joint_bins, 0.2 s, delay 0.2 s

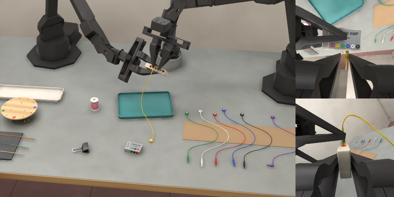R joints 53 16 114 143 39 72, 337 20 185, 26 96 -11, 67 -26 -69, 14. L joints 63 18 73 -24 65 56, 366 27 222, 52 -21 -83, 24 97 -9, 16. Camera 1563 288 1005, -78 -19 -60, -24 97 1

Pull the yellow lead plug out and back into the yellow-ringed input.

127 128 128 128 128 128 15 127 128 128 126 128 128 0
